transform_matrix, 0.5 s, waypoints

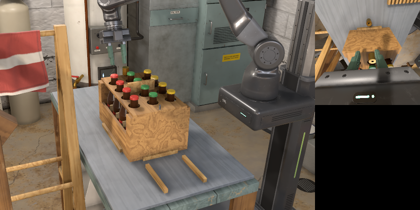R 568 -242 227, 0 34 -94, -100 -1 0, 38. Base. Camera 1050 1099 741, -39 -81 -44, -90 43 3
matrix: 0.011 -1.000 -0.004 0.568 -0.940 -0.011 0.342 -0.242 -0.342 0.000 -0.940 0.227; gripper: 0.038
base: 0.000 0.000 0.000

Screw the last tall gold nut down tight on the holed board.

matrix: 0.466 -0.840 -0.279 0.570 -0.724 -0.543 0.426 -0.266 -0.509 0.004 -0.861 0.095
